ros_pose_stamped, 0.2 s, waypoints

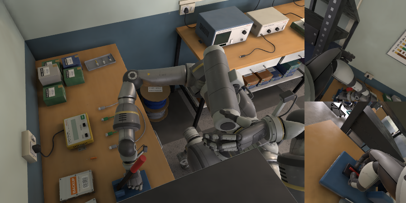R 642 83 30, 3 0 -100, 3 100 0, 5, tips 15 27 90, 15 52 92, 6 37 63, -8 34 55, -18 33 50. L 436 167 546, 54 -79 -30, -83 -55 -7, 81, tips 13 10 103, 18 -89 104, 3 -89 105, -11 -90 102, -24 -88 86. Camera 690 371 1004, -22 -57 -79, -93 36 1
right_pose: {position: {x: 0.6422, y: 0.0826, z: 0.0300}, orientation: {x: 0.016, y: 1.000, z: 0.001, w: 0.017}}
right_gripper: {position: 0.0053}
right_thumb: {thumb_x: 0.0147, thumb_y: 0.0266, thumb_z: 0.0903}
right_index: {index_x: 0.0149, index_y: 0.0523, index_z: 0.0916}
right_middle: {middle_x: 0.0057, middle_y: 0.0368, middle_z: 0.0627}
right_ring: {ring_x: -0.0084, ring_y: 0.0336, ring_z: 0.0551}
right_little: {little_x: -0.0182, little_y: 0.0329, little_z: 0.0496}
left_pose: {position: {x: 0.4364, y: 0.1667, z: 0.5462}, orientation: {x: 0.698, y: -0.401, z: 0.536, w: 0.254}}
left_gripper: {position: 0.0806}
left_thumb: {thumb_x: 0.0126, thumb_y: 0.0103, thumb_z: 0.1033}
left_index: {index_x: 0.0178, index_y: -0.0890, index_z: 0.1043}
left_middle: {middle_x: 0.0033, middle_y: -0.0895, middle_z: 0.1053}
left_ring: {ring_x: -0.0106, ring_y: -0.0901, ring_z: 0.1021}
left_little: {little_x: -0.0236, little_y: -0.0879, little_z: 0.0857}

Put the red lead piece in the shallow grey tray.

right_pose: {position: {x: 0.6424, y: 0.0835, z: 0.0283}, orientation: {x: 0.016, y: 1.000, z: 0.001, w: 0.017}}
right_gripper: {position: 0.0051}
right_thumb: {thumb_x: 0.0146, thumb_y: 0.0270, thumb_z: 0.0901}
right_index: {index_x: 0.0149, index_y: 0.0525, index_z: 0.0917}
right_middle: {middle_x: 0.0058, middle_y: 0.0369, middle_z: 0.0622}
right_ring: {ring_x: -0.0085, ring_y: 0.0341, ring_z: 0.0558}
right_little: {little_x: -0.0181, little_y: 0.0329, little_z: 0.0495}
left_pose: {position: {x: 0.4364, y: 0.1668, z: 0.5461}, orientation: {x: 0.698, y: -0.401, z: 0.536, w: 0.254}}
